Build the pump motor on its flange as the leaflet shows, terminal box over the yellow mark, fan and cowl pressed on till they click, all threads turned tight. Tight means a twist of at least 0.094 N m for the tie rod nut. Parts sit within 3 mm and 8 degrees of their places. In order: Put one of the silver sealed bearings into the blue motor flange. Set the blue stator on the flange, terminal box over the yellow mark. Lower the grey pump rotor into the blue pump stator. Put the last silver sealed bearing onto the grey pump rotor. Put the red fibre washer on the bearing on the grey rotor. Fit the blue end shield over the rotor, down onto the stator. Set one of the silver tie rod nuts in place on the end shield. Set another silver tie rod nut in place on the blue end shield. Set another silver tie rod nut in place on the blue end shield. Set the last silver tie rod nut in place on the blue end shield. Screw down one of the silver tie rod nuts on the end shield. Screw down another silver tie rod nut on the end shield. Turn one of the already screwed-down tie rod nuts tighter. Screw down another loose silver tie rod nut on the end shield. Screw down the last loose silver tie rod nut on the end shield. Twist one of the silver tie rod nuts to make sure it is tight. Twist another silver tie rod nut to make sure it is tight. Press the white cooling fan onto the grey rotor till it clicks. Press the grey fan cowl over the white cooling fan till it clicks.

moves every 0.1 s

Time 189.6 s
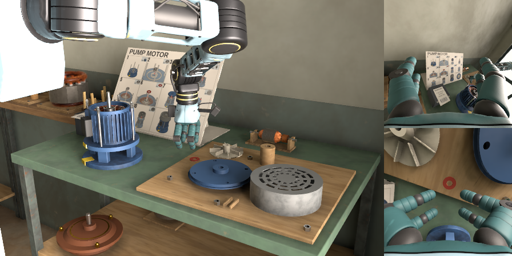C518 R494607523500600500484500401037t519473611i519526611m481526611r481473611e513517457 L369516583593507535535469412112t519566631i519434631m481434631r481566631e326568512

R499521498
R499523498
R500521498
R499517498
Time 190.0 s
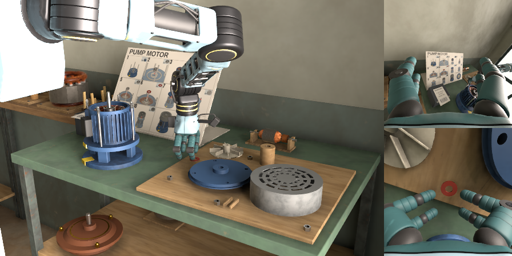C518 R494614523500600500484500401037t519473611i519526611m481526611r481473611e511521459 L369516583593507535535468412112t519566631i519434631m481434631r481566631e326568512

R500510498
R500505498
hold
hold
hold
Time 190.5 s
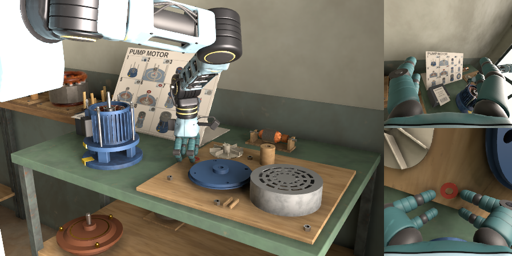C518 R494616523500600500484500401036t519474611i519526610m481526610r481473611e511522459 L369516583593507535535468412112t519566631i519434631m481434631r481566631e326568512

Rt500504499i500496499m500496499r500503499
hold
hold
Rt500506500i500494500m500494500r500503499
